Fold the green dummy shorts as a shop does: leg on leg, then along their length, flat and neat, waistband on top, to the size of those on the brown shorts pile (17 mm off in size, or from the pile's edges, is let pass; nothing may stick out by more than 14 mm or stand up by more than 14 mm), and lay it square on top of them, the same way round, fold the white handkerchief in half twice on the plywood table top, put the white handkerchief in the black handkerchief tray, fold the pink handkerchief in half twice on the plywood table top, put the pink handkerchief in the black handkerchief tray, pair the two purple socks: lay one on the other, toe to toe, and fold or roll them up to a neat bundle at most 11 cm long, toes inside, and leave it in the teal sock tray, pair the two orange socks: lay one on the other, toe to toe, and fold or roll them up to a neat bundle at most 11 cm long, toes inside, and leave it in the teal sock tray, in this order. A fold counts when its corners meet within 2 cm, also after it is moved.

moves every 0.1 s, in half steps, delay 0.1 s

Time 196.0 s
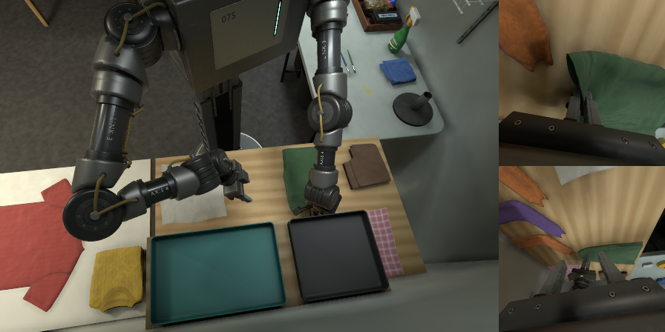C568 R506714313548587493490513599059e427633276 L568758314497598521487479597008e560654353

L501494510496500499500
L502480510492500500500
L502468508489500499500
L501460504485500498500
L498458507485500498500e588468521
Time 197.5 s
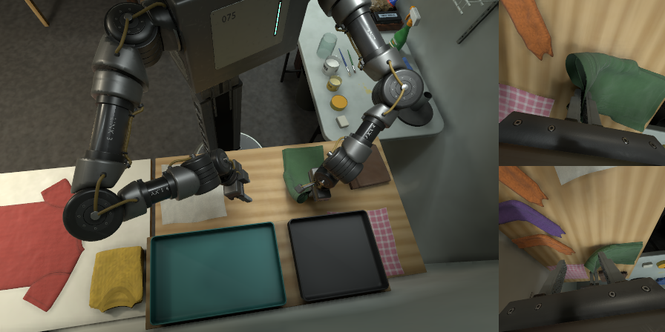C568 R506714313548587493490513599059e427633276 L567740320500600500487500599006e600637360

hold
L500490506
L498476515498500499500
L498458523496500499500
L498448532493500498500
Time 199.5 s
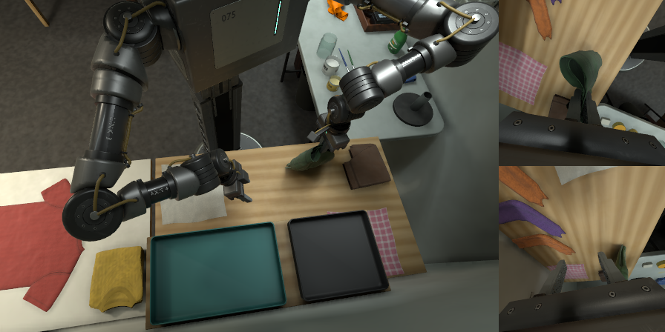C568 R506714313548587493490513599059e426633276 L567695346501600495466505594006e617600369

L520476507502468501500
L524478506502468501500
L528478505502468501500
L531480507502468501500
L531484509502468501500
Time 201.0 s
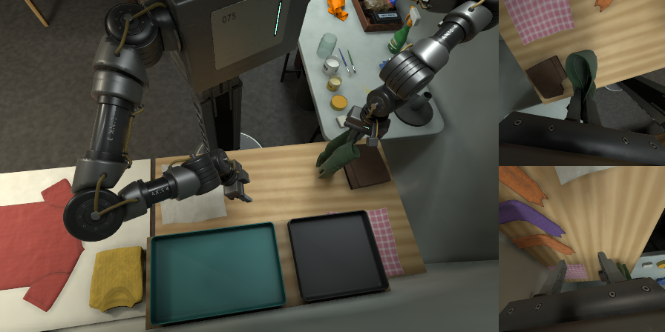C568 R506714313548587493490513599059e427633276 L589686350500600500408500539006e629591386

L534498504500468500500
L536498503500470500500
L536498503500470500500
L536498503500468500500
L538498503500468498500
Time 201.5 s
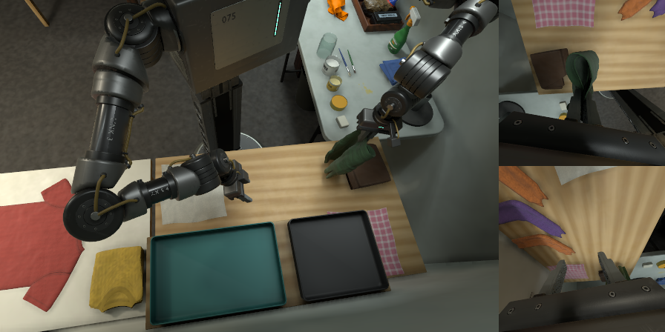C568 R506714313548587493490513599059e427633276 L598685350500600500401500513006e633592393

L538498503500468498500e509496520
L538498503500468500500e510496522
L537500501500470500500e509500520
L532500502500476500500e506502515
L525498500500482500500
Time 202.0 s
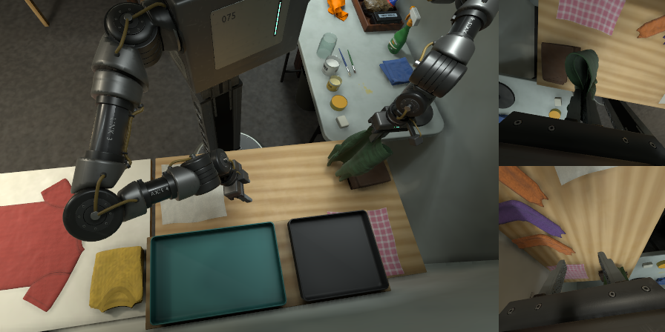C568 R506714313548587493490513599059e427633276 L608685351500600500401500486006e635592398

L513498501500490500500
hold
hold
hold
L500500500
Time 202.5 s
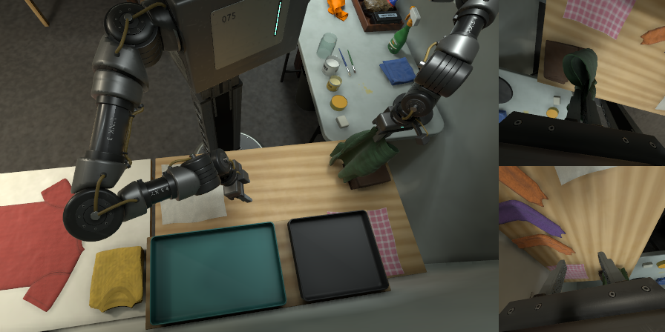C568 R506714313548587493490513599059e427633276 L610685351500600500402500480006e636592400

hold
hold
hold
hold
hold
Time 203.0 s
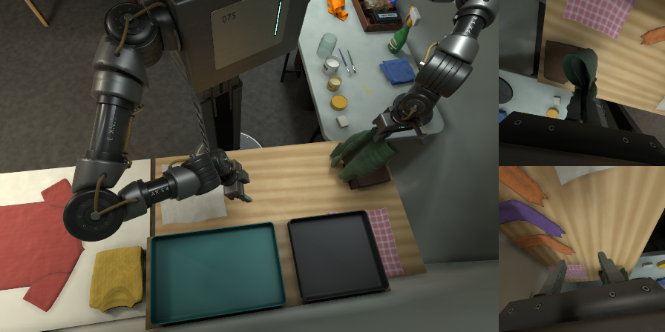C568 R506714313548587493490513599059e427633276 L610685351500600500402500480006e636592400

L500498500
hold
hold
hold
hold
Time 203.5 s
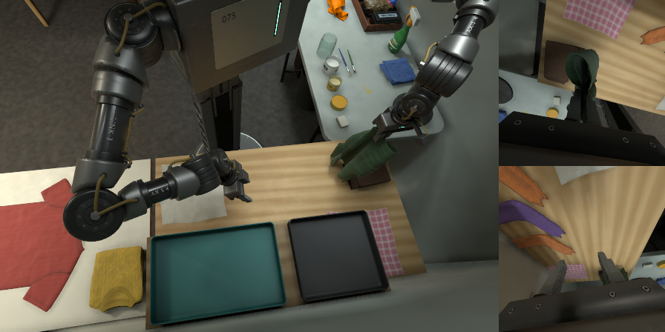C568 R506714313548587493490513599059e427633276 L610685351500600500402500480006e636592400

hold
hold
hold
hold
hold
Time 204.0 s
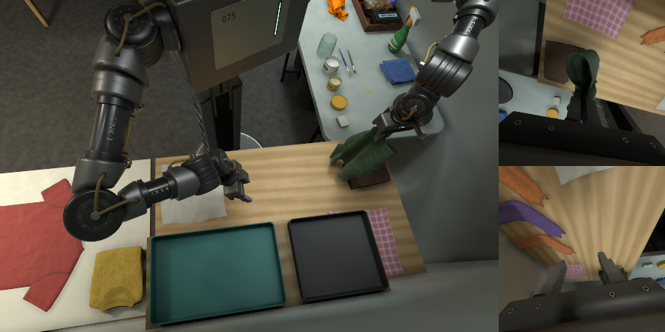C568 R506714313548587493490513599059e427633276 L610685351500600500402500480006e636592400

hold
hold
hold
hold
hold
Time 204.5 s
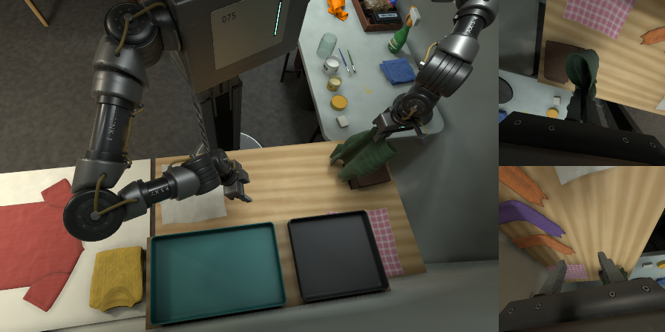C568 R506714313548587493490513599059e427633276 L610685351500600500402500480006e636592400

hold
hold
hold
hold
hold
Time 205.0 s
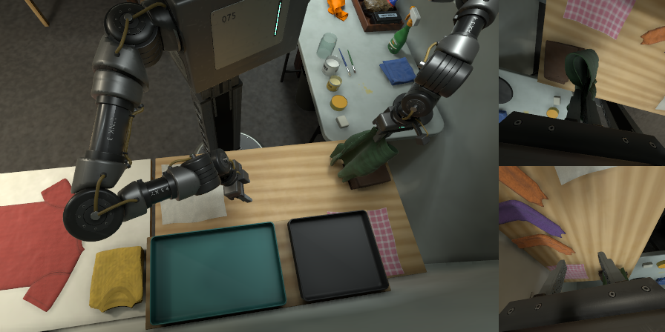C568 R506714313548587493490513599059e427633276 L610685351500600500402500480006e636592400

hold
L486500495500504500500
L473500490500508500500
L453498485500514500500
L442498482500518500500
L435498480500520500500
L433500480500520500500
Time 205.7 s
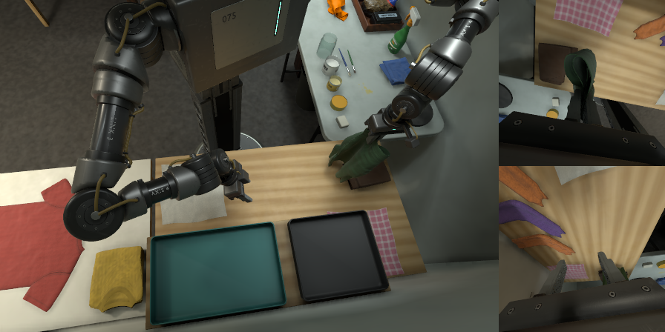C568 R506714313548587493490513599059e427633276 L602685348500600500401500489006e633592394

L433500482500520500500
L434500484500522500500
L436498483500522500500
L433498482500520500500e462492450
L429500481500518502500e457494447
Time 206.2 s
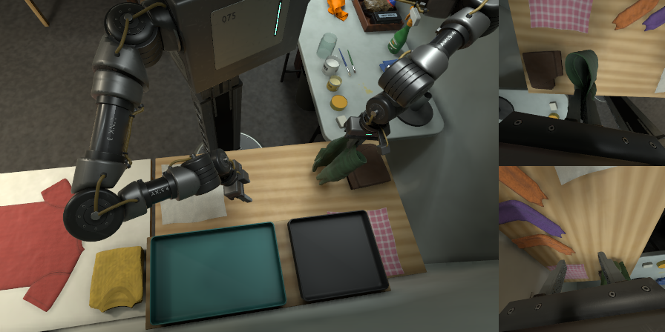C568 R506714313548587493490513599059e427633276 L586685344500600500400500507006e626592381

L423500481500518502500
L418500480500516500500
L416502480500516500500
L421504481498516500500
L428504484498516500500
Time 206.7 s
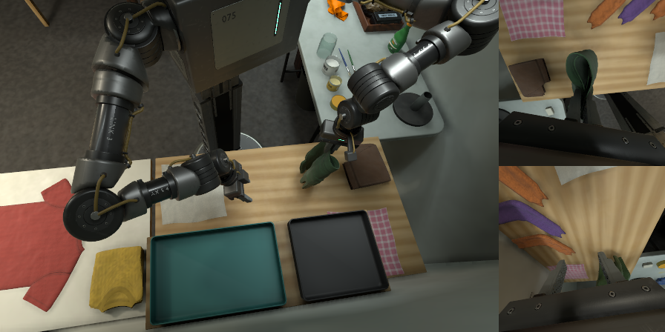C568 R506714313548587493490513599059e427633276 L566686339500600500402500522006e613591367

L446504489500516500500
L465508492500516502500
L494520500500510506500
L518534506499504511500
L540548510497500513500
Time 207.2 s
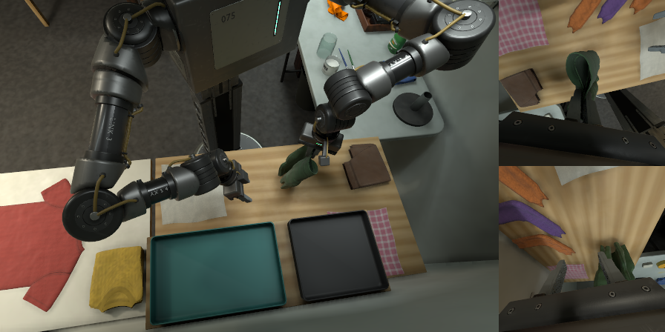C568 R506714313548587493490513599059e427633276 L554688336499600500406499534006e605594360

L547554513498500515500e557548545
L549554512498496515500e556544550
L544550511498494515500
L542546512498492515500
L543544514500490515500
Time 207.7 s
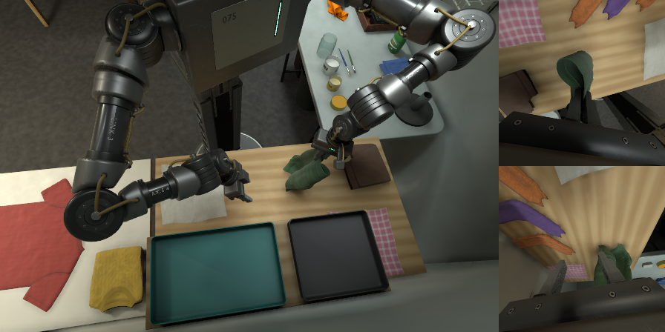C568 R507714313548587493490513599059e427633276 L565701339487599498406488532006e619605371

L547544513500490515500
L547544513500490516500
L547542513501488518500
L547540513501486518500
L549536512501484520500
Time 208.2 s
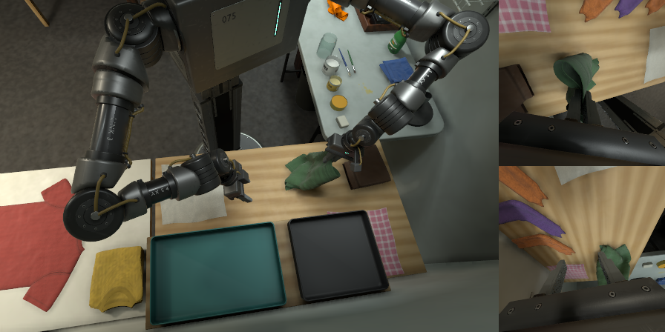C568 R506714313548587493490513599059e427633276 L576712342473596497406475524006e630616385

L549536512503484520500
L551536514503484520500
L549534512503484518500
L542526510502486516500
L531518507503490512500
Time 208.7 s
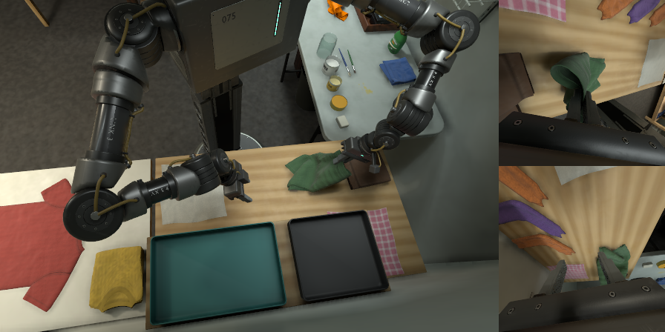C568 R506714313548587493490513599059e427633276 L588722345458591495409459510006e635624397

L516510504501494506500
hold
hold
hold
hold
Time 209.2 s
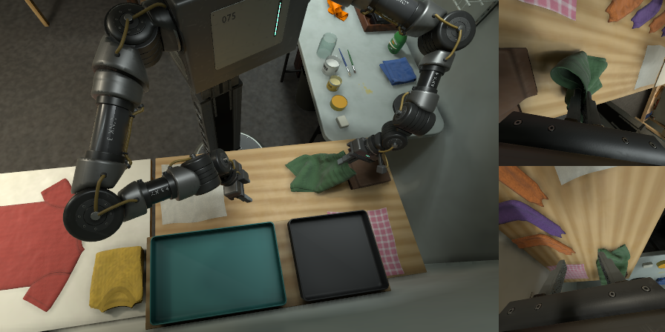C568 R506714313548587493490513599059e427633276 L592724346454588493411454505006e636626400

hold
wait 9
L507500496500498502500
L516502492503496503500
L526504487503494505500
L533506485503492505500
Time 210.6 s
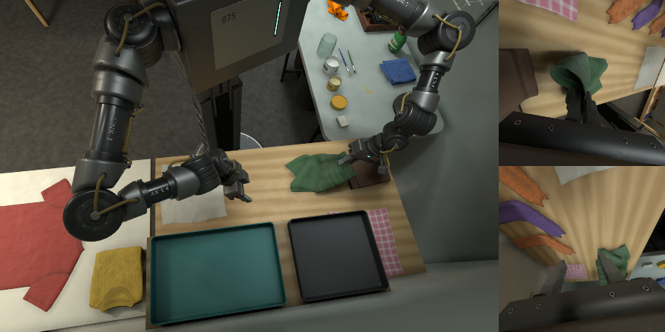C568 R506714313548587493490513599059e427633276 L594724345453588494412453504006e636626400

L537504484503492503500
L538502486505492503500
L538500486505492503500
L540500486504492501500
L540500488504494501500
